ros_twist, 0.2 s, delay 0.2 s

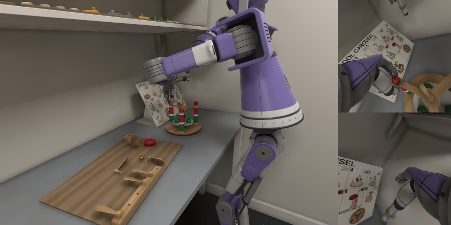R 490 -285 291, 27 -33 -91, 58 -70 42, 96, tips 15 -12 123, 21 106 124, 4 106 125, -13 107 122. L 469 -42 158, -1 -3 -100, -71 71 -2, 29, tips 15 -25 124, 24 -69 125, 6 -69 125, -10 -41 61. Base. Camera -171 945 501, 52 -79 -33, -84 -54 -4

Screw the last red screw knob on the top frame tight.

right_twist: {linear: {x: 0.000, y: 0.000, z: 0.000}, angular: {x: 0.00, y: 0.00, z: 0.00}}
right_gripper: {position: 0.096}
right_thumb: {thumb_x: 0.000, thumb_y: 0.000, thumb_z: 0.000}
right_index: {index_x: 0.000, index_y: 0.000, index_z: 0.000}
right_middle: {middle_x: 0.000, middle_y: 0.000, middle_z: 0.000}
right_ring: {ring_x: 0.000, ring_y: 0.000, ring_z: 0.000}
left_twist: {linear: {x: 0.007, y: 0.000, z: -0.001}, angular: {x: 0.01, y: 0.01, z: 1.89}}
left_gripper: {position: 0.030}
left_thumb: {thumb_x: 0.001, thumb_y: 0.006, thumb_z: 0.000}
left_index: {index_x: 0.000, index_y: 0.000, index_z: 0.000}
left_middle: {middle_x: 0.000, middle_y: 0.000, middle_z: 0.000}
left_ring: {ring_x: 0.000, ring_y: -0.001, ring_z: 0.006}
cmd_vel: {linear: {x: 0.000, y: 0.000}, angular: {z: 0.00}}
